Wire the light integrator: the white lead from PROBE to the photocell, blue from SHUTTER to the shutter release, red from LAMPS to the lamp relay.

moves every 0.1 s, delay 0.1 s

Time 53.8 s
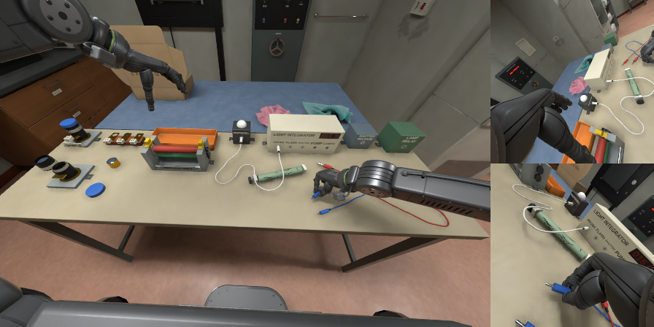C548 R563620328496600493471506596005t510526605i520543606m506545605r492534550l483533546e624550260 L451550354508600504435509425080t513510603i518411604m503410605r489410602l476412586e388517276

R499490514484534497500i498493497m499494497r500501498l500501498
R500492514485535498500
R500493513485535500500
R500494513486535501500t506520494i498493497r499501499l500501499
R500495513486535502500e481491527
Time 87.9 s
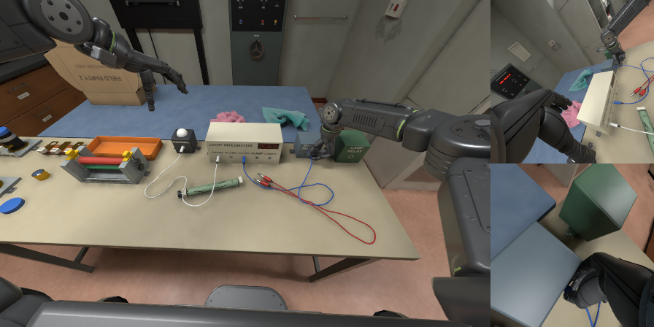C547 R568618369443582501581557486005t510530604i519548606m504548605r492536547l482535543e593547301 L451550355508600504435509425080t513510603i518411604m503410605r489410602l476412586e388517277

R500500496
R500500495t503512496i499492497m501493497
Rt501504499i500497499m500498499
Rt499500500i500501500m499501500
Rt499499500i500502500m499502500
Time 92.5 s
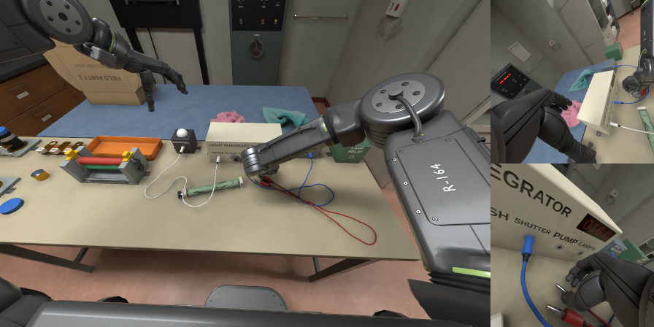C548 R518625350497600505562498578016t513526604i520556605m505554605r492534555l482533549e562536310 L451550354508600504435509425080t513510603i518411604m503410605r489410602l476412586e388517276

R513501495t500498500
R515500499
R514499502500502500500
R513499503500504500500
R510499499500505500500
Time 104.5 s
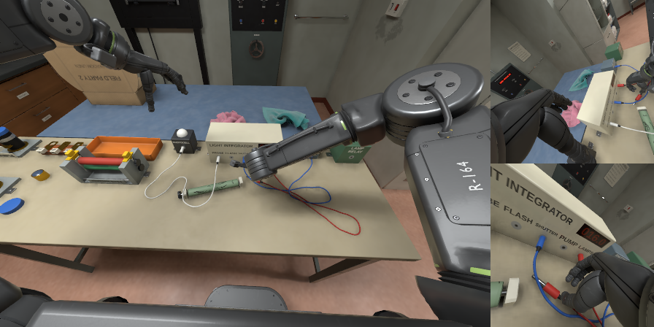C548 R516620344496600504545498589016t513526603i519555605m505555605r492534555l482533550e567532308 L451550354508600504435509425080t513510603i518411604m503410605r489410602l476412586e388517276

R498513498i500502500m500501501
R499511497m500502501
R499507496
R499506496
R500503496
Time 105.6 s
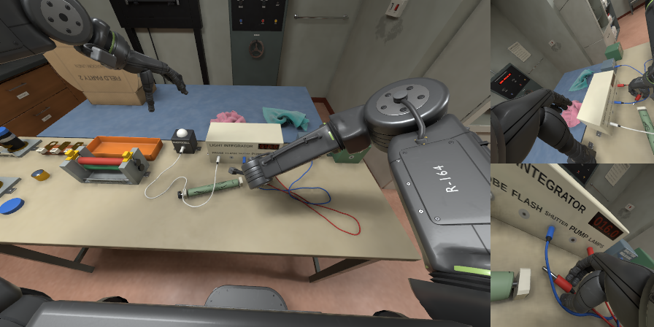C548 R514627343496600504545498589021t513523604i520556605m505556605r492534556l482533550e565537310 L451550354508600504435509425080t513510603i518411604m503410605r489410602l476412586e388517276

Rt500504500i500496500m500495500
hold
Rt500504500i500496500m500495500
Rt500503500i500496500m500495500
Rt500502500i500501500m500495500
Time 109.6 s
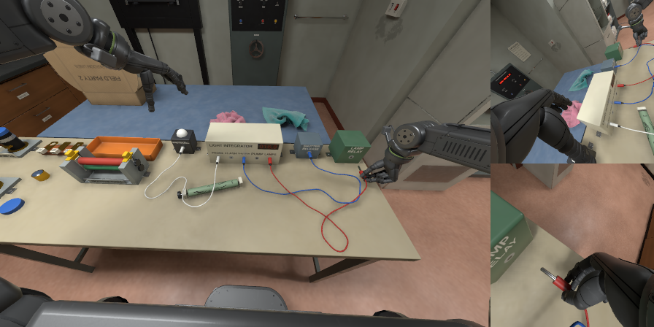C548 R609618340443582508580557483008t512528604i520550605m505547605r491536547l482535542e620542269 L451550354508600504435509425080t513510603i518411604m503410605r489410602l476412586e387517276

hold
hold
R499499499
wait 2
R498499505501498500500
R497500512502495500500
R497500518503493500500
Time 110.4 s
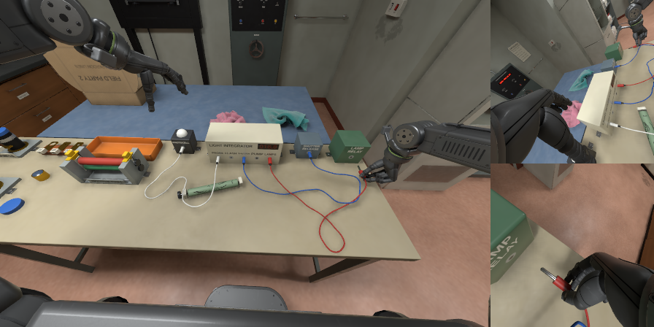C548 R609618341443582508580557483008t512528604i520550605m505547605r491536547l482535542e620542270 L451550354508600504435509425080t513510603i518411604m503410605r489410602l476412586e387517276

R497501521503492500500
R498500520
R498500517
R499499514
R500499513
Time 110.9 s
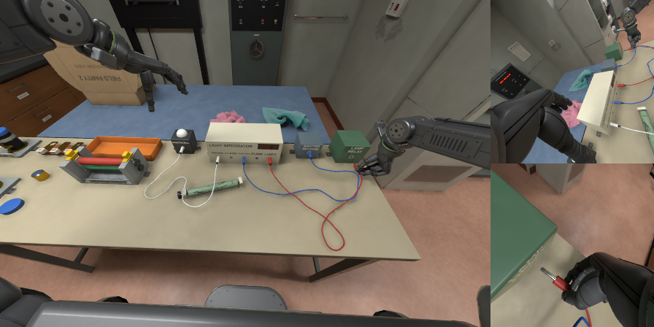C548 R608619349443582505581557491008t512528604i520550605m505547605r491536547l482535542e616542276 L451550354508600504435509425080t513510603i518411604m503410605r489410602l476412586e387517276

R500499511
R500499510
R500499507
hold
hold
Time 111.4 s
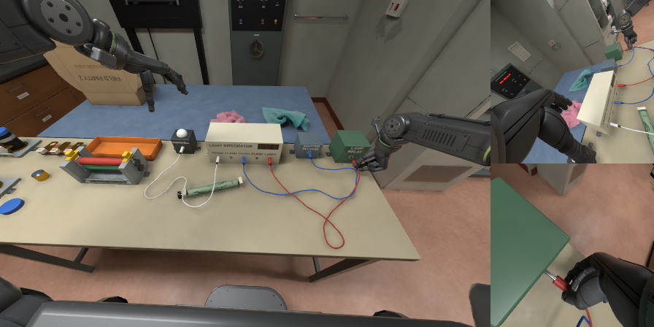C548 R608619353443582506581557491008t512528604i520550605m505547605r491536547l482535542e614543280 L451550354508600504435509425080t513510603i518411604m503410605r489410602l476412586e387517276

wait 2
R500499502t502521492i498490496m499490495
R500499506t503522491i498489496
R499499510m499489495
R499499511t503522491
R499498513
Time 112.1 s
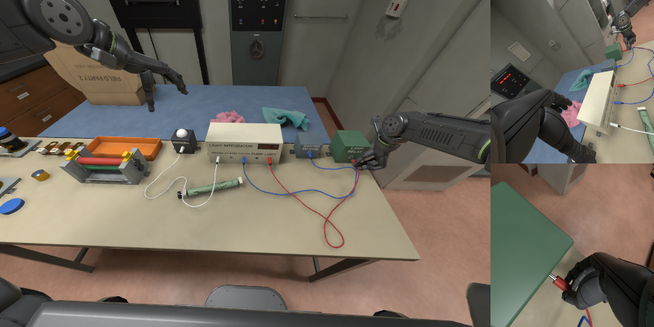C548 R608619355443582506581557491007t512528604i520550605m505547605r491536547l482535542e612544282 L451550354508600504435509425080t513510603i518411604m503410605r489410602l476412586e387517276

R499499513
R499499513
R499498514
hold
R499499508
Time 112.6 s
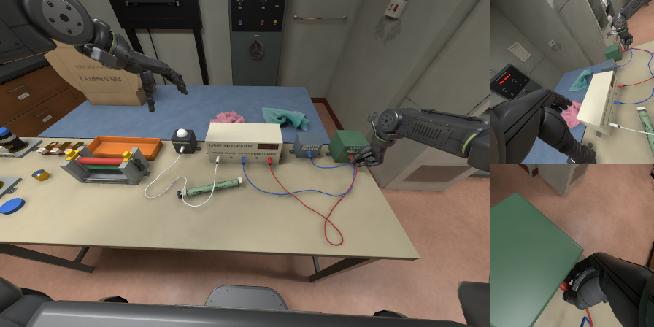C547 R608619360443582505581557491007t511529604i520550605m504547606r491536547l482535542e609546287 L451550354508600504435509425080t513510603i518411604m503410605r489410602l476412586e387517277

hold
hold
hold
hold
R499499500
R499499497
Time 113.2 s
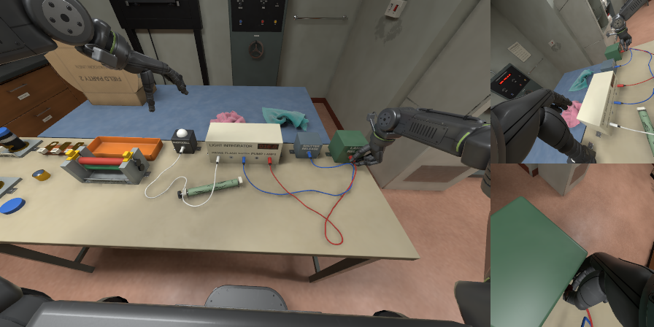C547 R608619361443582505581557491007t510529604i520550605m504547606r491536547l482535542e608546288 L451550355508600504435509425080t513510603i518411604m503410605r489410602l476412586e388517277

R500499496
R500499496t504522491i498488496m500489494
Rt503515494i498493497m500494496r500500501l500500501
R499499497t502502498i499501499m501504498r500499503l501498504
Rt501493501i500507500m501510500r500498507l501498507
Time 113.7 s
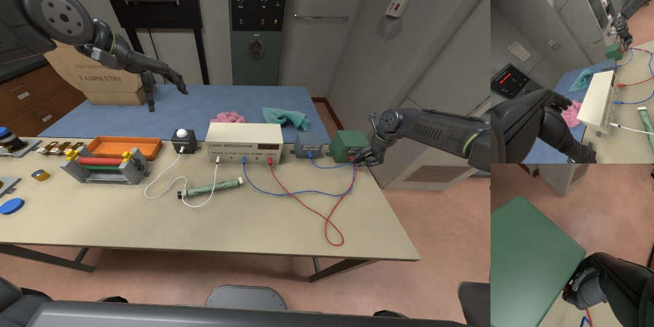C548 R608619359443582506581557491008t512529604i520551605m505548605r491536547l481535543e609545286 L451550354508600504435509425080t513510603i518411604m503410605r489410602l476412586e387517276

Rt501491501i500507500m501511500r500499505
Rt500491501i500506500
Rt500496500i500503500m500503500r500500502
Rt500499500i500501500l500500501
R501498498t500499500i500501500m500501500r500500502
R505489492
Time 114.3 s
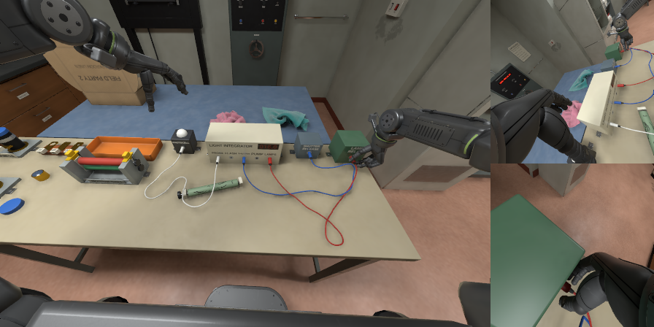C548 R608619359443582506581557491026t513520605i520559605m506559605r491534554l482533549e609545285 L451550354508600504435509425080t513510603i518411604m503410605r489410602l476412586e387517276

R509479484500498499500t500498500i500502500m500502500r500500501
R508465471500493495500t500497500i500503500m500503500
R504457460500486491500e523473461
R497454452500480487500t500497500i500502500m500502500
R491457450501478486500
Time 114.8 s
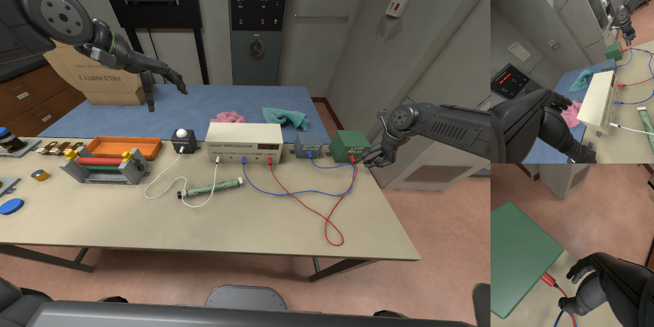C548 R611610352446584503584554496032t512517605i520562605m506562605r491534555l482533550e615540277 L451550354508600504435509425080t513510603i518411604m503410605r489410602l476412586e387517275

R488464454501481488500t500499500i500501500
R487472461501486491500e512487466
R491482474e506489479
R494490485
R498496493499498499500
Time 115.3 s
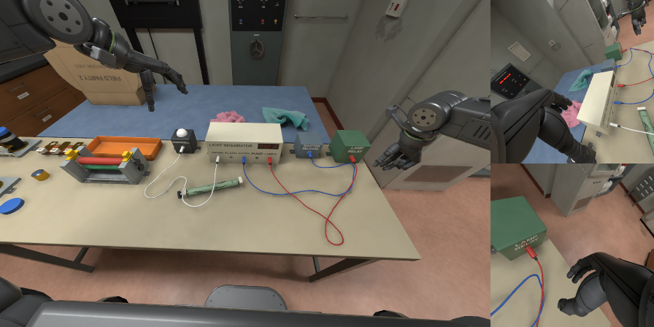C548 R608597336460591494590540517035t512516605i520563605m506563605r491534555l482533550e622534261 L451550354508600504435509425080t513510603i518411604m503410605r489410602l476412586e388517276

R499498497
hold
hold
hold
hold
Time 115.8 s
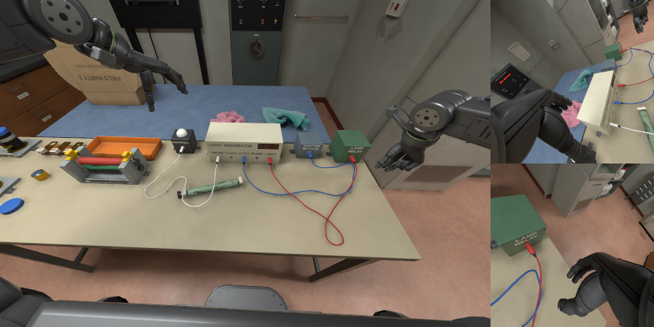C548 R607596334461592492590540518035t512516605i520563605m506563605r491534555l482533550e622533260 L451550354508600504435509425080t513510603i518411604m503410605r489410602l476412586e388517276

hold
hold
hold
hold
hold
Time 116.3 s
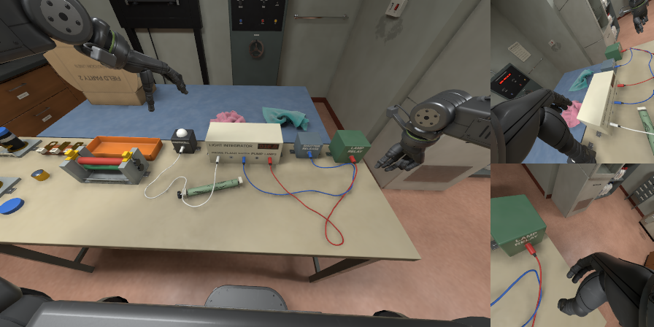C548 R607596334461592492590540518035t512516605i520563605m506563605r491534555l482533550e622533260 L451550354508600504435509425080t513510603i518411604m503410605r489410602l476412586e388517276

done
